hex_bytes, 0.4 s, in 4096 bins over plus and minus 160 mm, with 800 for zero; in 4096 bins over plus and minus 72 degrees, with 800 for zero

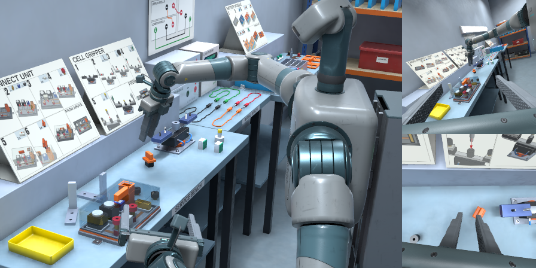R -162 728 1874, -26 94 24, 56 -6 82, 32. L -64 595 1060, -11 7 99, 98 18 10, 128. Base. Camera 868, 2 36 93, 100 -4 0

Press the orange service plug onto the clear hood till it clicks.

7D3948AF079088C9CFC0B802802804800800800000800800800
